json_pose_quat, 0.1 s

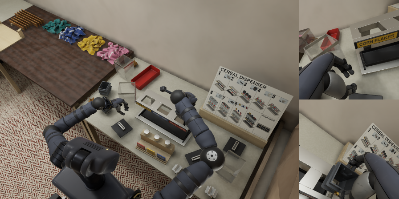R 650 -66 300, 0 0 -100, 100 -7 0, 55, tips 15 13 124, 23 82 125, 6 84 125, -10 43 56, -22 42 51. L 534 296 119, 9 -34 -94, -99 -16 -4, 21, tips 15 -29 124, 23 -64 125, 6 -65 125, -10 -40 66, -22 -39 60. Base. Camera -66 -384 1337, 49 38 -78, 57 -82 -5
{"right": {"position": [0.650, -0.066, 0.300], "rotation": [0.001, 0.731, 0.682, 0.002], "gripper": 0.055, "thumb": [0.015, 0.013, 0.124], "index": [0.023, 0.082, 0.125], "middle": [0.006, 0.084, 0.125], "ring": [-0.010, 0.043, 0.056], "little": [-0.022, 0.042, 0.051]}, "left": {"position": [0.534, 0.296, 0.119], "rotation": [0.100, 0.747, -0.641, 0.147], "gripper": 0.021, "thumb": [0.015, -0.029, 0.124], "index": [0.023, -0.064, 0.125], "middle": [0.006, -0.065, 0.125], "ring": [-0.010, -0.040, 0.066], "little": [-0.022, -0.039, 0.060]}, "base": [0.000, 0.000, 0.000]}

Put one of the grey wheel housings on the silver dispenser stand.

{"right": {"position": [0.649, -0.057, 0.275], "rotation": [0.001, 0.716, 0.698, 0.002], "gripper": 0.041, "thumb": [0.016, 0.035, 0.120], "index": [0.023, 0.072, 0.124], "middle": [0.006, 0.071, 0.122], "ring": [-0.011, 0.043, 0.055], "little": [-0.022, 0.042, 0.050]}, "left": {"position": [0.534, 0.295, 0.119], "thumb": [0.014, -0.028, 0.124], "index": [0.024, -0.065, 0.125]}}
